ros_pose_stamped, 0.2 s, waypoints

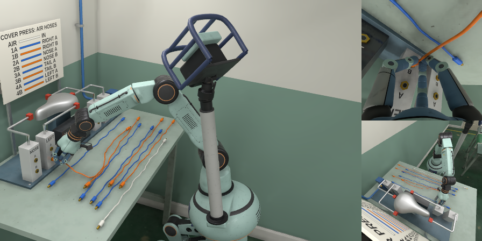R 599 245 60, 49 8 -87, -16 99 0, 4, tips 0 -17 145, 9 1 150, -2 3 147. Base. Camera -206 1296 919, 23 -87 -44, -95 -30 10
pose: {position: {x: 0.5987, y: 0.2445, z: 0.0596}, orientation: {x: -0.079, y: 0.964, z: 0.020, w: 0.254}}
gripper: {position: 0.0035}
thumb: {thumb_x: 0.0000, thumb_y: -0.0167, thumb_z: 0.1453}
index: {index_x: 0.0088, index_y: 0.0011, index_z: 0.1497}
middle: {middle_x: -0.0015, middle_y: 0.0033, middle_z: 0.1475}
base: {forward: 0.0000, left: 0.0000, turn_left: 0.000}

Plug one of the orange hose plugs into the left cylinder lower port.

pose: {position: {x: 0.5957, y: 0.2455, z: 0.0588}, orientation: {x: -0.083, y: 0.963, z: 0.022, w: 0.256}}
gripper: {position: 0.0030}
thumb: {thumb_x: 0.0000, thumb_y: -0.0133, thumb_z: 0.1444}
index: {index_x: -0.0064, index_y: -0.0033, index_z: 0.1421}
middle: {middle_x: 0.0062, middle_y: -0.0040, middle_z: 0.1422}
base: {forward: 0.0004, left: 0.0000, turn_left: 0.000}
